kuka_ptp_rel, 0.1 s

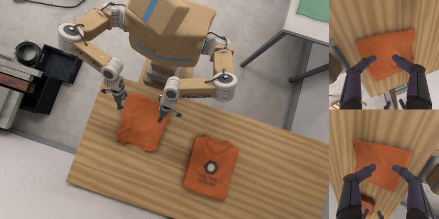R joints 130 14 -108 103 -70 18 -10, 428 -122 194, 26 4 -96, -95 -17 -27, 37, tips 0 -27 146, 0 27 146. L joints 130 12 -108 102 -70 18 -9, 428 115 195, 26 -4 -96, 95 -16 26, 37, tips 0 27 146, 0 -26 147. Torso joints 433. Base. Camera 493 142 1216, -10 -3 -99, -31 95 0

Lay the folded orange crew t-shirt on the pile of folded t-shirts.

R: PTP_REL {A1 -1.40, A2 -0.03, A3 0.23, A4 3.66, A5 0.29, A6 -2.83, A7 3.79}
R: GRIP(49.7)
L: PTP_REL {A1 -1.28, A2 -0.04, A3 0.28, A4 4.30, A5 0.13, A6 -3.50, A7 4.79}
L: GRIP(49.1)
